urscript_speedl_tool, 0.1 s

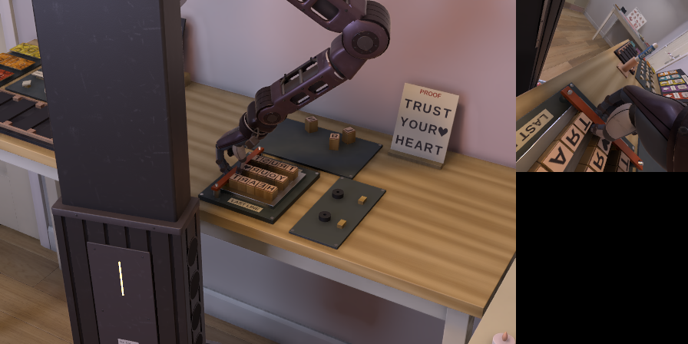R -60 999 1589, 5 100 3, -89 4 45, 10, tips 13 27 105, 20 50 105, 5 49 105, -8 36 47, -18 35 43. Base. Camera 1858, 0 53 85, 100 1 0

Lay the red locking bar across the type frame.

speedl(in_tool([0.000, 0.000, 0.000, 0.00, 0.00, 0.00]), a=5)
rq_move(255)
set_thumb([-0.007, -0.040, 0.012])
set_index([0.000, 0.000, 0.000])
set_middle([0.003, 0.016, 0.005])
set_ring([0.000, 0.000, 0.000])
set_little([0.000, 0.000, 0.000])
set_base([0.000, 0.000, 0.00])
